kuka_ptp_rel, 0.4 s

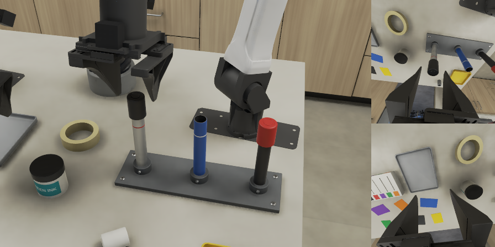R joints 42 12 95 73 90 36, 262 -84 104, 0 1 -100, -10 100 1, 75. L joints 40 -14 107 77 99 41, 222 163 161, 23 1 -97, -3 100 0, 52. Camera 676 387 499, -74 -24 -62, -31 95 0

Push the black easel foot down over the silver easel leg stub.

L: PTP_REL {A1 -0.89, A2 0.82, A3 -0.71, A4 0.13, A5 -0.84, A6 -0.32}
L: GRIP(41.4)
